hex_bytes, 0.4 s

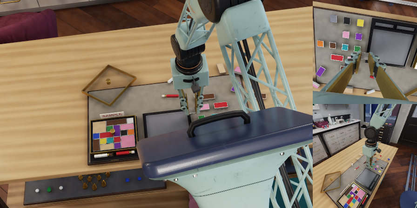R 13 1420 1023, 2 100 0, -100 1 -10, 25. Base. Camera 2301, -7 80 59, 100 8 0

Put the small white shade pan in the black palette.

76893B8987FF80B812E14800800800
